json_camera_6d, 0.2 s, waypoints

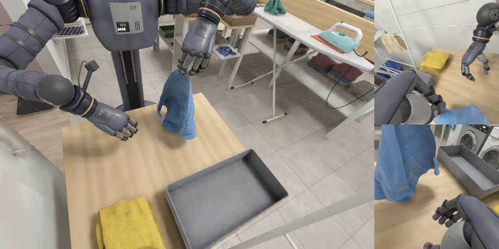R -213 -2 587, -3 27 96, 92 39 -8, 42, tips 15 18 124, 21 76 125, 4 75 125, -12 76 121, -28 78 109. L -13 -164 500, -31 53 79, 24 -76 60, 0, tips 13 -43 124, 22 -47 125, 8 -51 126, -13 -47 122, -27 -48 109. Base. Camera 1389, 12 -62 -77
{"right": {"position": [-0.213, -0.002, 0.587], "rotation": [0.395, -0.882, 0.256, 0.918, 0.388, -0.079], "gripper": 0.042, "thumb": [0.015, 0.018, 0.124], "index": [0.021, 0.076, 0.125], "middle": [0.004, 0.075, 0.125], "ring": [-0.012, 0.076, 0.121], "little": [-0.028, 0.078, 0.109]}, "left": {"position": [-0.013, -0.164, 0.500], "rotation": [-0.921, -0.377, -0.103, 0.244, -0.761, 0.602], "gripper": 0.000, "thumb": [0.013, -0.043, 0.124], "index": [0.022, -0.047, 0.125], "middle": [0.008, -0.051, 0.126], "ring": [-0.013, -0.047, 0.122], "little": [-0.027, -0.048, 0.109]}, "base": [0.000, 0.000, 0.000]}

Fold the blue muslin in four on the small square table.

{"right": {"position": [-0.182, -0.002, 0.592], "rotation": [0.386, -0.886, 0.255, 0.920, 0.391, -0.035], "gripper": 0.042, "thumb": [0.015, 0.018, 0.124], "index": [0.021, 0.076, 0.125], "middle": [0.004, 0.075, 0.125], "ring": [-0.012, 0.076, 0.121], "little": [-0.028, 0.078, 0.109]}, "left": {"position": [-0.013, -0.164, 0.500], "rotation": [-0.920, -0.376, -0.105, 0.242, -0.761, 0.602], "gripper": 0.000, "thumb": [0.021, -0.084, 0.100], "index": [0.018, -0.025, 0.112], "middle": [0.005, -0.038, 0.119], "ring": [-0.013, -0.047, 0.122], "little": [-0.027, -0.049, 0.109]}, "base": [0.000, 0.000, 0.000]}
